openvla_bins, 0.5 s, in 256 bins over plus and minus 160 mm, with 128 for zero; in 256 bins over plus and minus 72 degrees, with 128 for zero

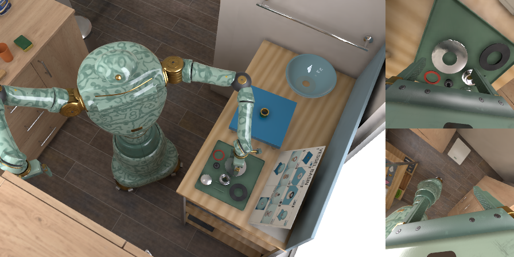R -630 200 1475, -2 42 91, -93 33 -17, 110. L 220 165 1834, -1 42 91, -18 89 -41, 110. Base. Camera 1808, 2 -42 -91

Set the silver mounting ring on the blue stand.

128 128 128 128 128 128 255 144 144 157 128 128 128 255 128 128 128
